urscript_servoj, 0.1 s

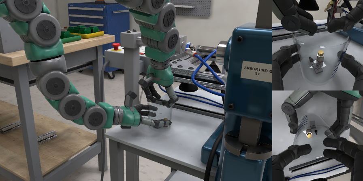R joints -16 21 5 13 5 17 -86, 826 -37 92, 24 17 -96, -3 99 17, 20, tips 0 -20 130, 12 18 130, -12 18 131. L joints -26 23 12 27 -12 -24 82, 823 -36 41, 93 -30 -23, -31 -95 0, 74, tips 0 49 145, 12 -42 147, -12 -42 147. Camera 191 -585 445, 65 68 -35, 72 -69 0
servoj([-0.2754, 0.3672, 0.0796, 0.2183, 0.0873, 0.3004, -1.4999]) # right
rq_move(214) # right
set_thumb([0.000, -0.020, 0.130]) # right
set_index([0.012, 0.018, 0.130]) # right
set_middle([-0.012, 0.018, 0.131]) # right
servoj([-0.4561, 0.3961, 0.2060, 0.4634, -0.2103, -0.4132, 1.4335]) # left
rq_move(105) # left
set_thumb([0.000, 0.049, 0.145]) # left
set_index([0.012, -0.042, 0.147]) # left
set_middle([-0.012, -0.042, 0.147]) # left

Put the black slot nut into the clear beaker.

servoj([-0.2760, 0.3650, 0.0790, 0.2189, 0.0876, 0.3016, -1.4975]) # right
rq_move(208) # right
set_thumb([0.000, -0.023, 0.130]) # right
set_index([0.012, 0.020, 0.130]) # right
set_middle([-0.012, 0.021, 0.131]) # right
rq_move(135) # left
set_thumb([0.000, 0.045, 0.146]) # left
set_index([0.012, -0.038, 0.146]) # left
set_middle([-0.012, -0.038, 0.147]) # left
